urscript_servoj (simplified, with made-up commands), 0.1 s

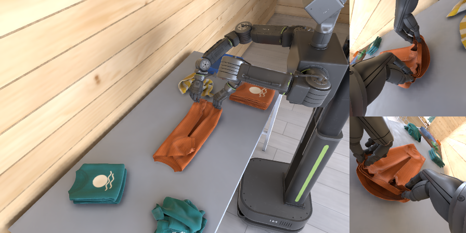R joints 82 30 -107 78 117 -39 -50, 547 -53 61, 0 0 -100, 16 99 0, 0, tips 13 33 105, 18 45 106, 4 45 105, -11 39 102, -23 41 92. L joints 97 -6 -127 103 64 -81 147, 431 -32 59, 0 0 -100, -87 -50 0, 0, tips 11 -34 105, 17 -44 106, 3 -46 106, -11 -38 103, -24 -40 92. Torso joints 738. Base. Camera 334 1044 981, 23 -69 -68, -96 -27 -5
right: servoj([1.4261, 0.5172, -1.8671, 1.3601, 2.0411, -0.6782, -0.8685])
right: rq_move(255)
right: set_thumb([0.013, 0.033, 0.105])
right: set_index([0.018, 0.045, 0.106])
right: set_middle([0.004, 0.045, 0.105])
right: set_ring([-0.011, 0.039, 0.102])
right: set_little([-0.023, 0.041, 0.092])
left: servoj([1.6979, -0.0978, -2.2242, 1.7946, 1.1166, -1.4103, 2.5667])
left: rq_move(255)
left: set_thumb([0.011, -0.034, 0.105])
left: set_index([0.017, -0.044, 0.106])
left: set_middle([0.003, -0.046, 0.106])
left: set_ring([-0.011, -0.038, 0.103])
left: set_little([-0.024, -0.040, 0.092])
set_torso([0.738])
set_base([0.000, 0.000, 0.0000])

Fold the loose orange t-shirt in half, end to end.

right: servoj([1.4288, 0.4927, -1.8461, 1.3020, 2.0682, -0.7153, -0.8995])
right: set_thumb([0.017, 0.068, 0.086])
right: set_index([0.016, 0.028, 0.097])
right: set_middle([0.004, 0.036, 0.100])
right: set_ring([-0.010, 0.040, 0.103])
right: set_little([-0.024, 0.041, 0.092])
left: servoj([1.7234, -0.0734, -2.2200, 1.8347, 1.1239, -1.4139, 2.5703])
left: set_thumb([0.017, -0.069, 0.085])
left: set_index([0.016, -0.025, 0.097])
left: set_middle([0.004, -0.036, 0.100])
left: set_ring([-0.011, -0.039, 0.102])
left: set_little([-0.023, -0.041, 0.092])
set_torso([0.741])
set_base([0.000, 0.000, 0.0001])
